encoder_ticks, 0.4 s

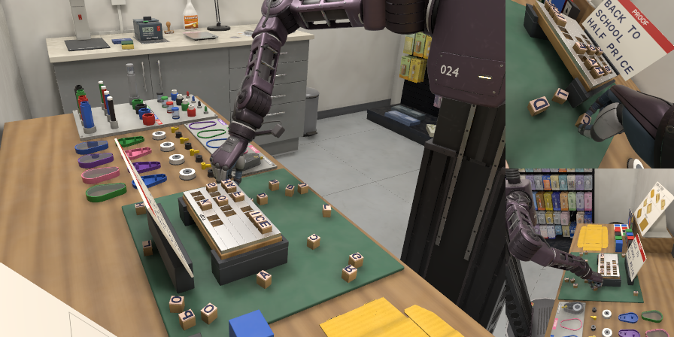R joints 73 81 -117 110 24 -23 65, 400 -342 30, 0 1 -100, 99 16 0, 7, tips 13 25 105, 13 53 105, 6 37 58, -8 34 52, -17 33 47. Torso joints 746. Base. Camera 867 297 491, -57 -68 -46, -77 64 0
2880,2973,715,3297,2326,1787,2788,7,13,25,105,13,53,105,6,37,58,-8,34,52,-17,33,47,746,0,0,2048

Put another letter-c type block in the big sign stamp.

2922,2992,715,3333,2392,1738,2727,0,14,40,100,15,40,101,6,37,54,-9,34,50,-17,33,45,746,0,0,2048
